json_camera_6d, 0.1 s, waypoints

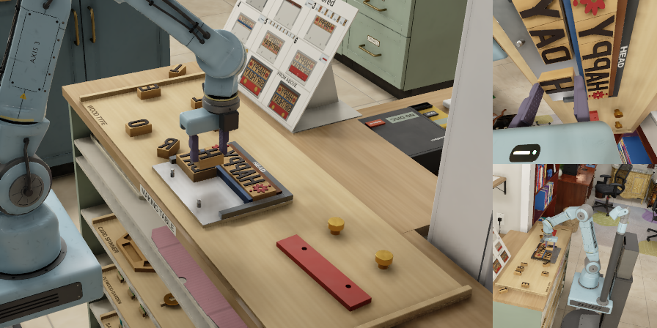R -50 -30 1576, -3 86 50, 87 -22 43, 50. Camera 860, 3 -86 -51
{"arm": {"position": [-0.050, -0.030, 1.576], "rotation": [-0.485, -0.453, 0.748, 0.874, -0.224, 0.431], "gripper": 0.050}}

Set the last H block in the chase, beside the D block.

{"arm": {"position": [-0.049, -0.018, 1.580], "rotation": [-0.487, -0.450, 0.749, 0.873, -0.225, 0.432], "gripper": 0.040}}
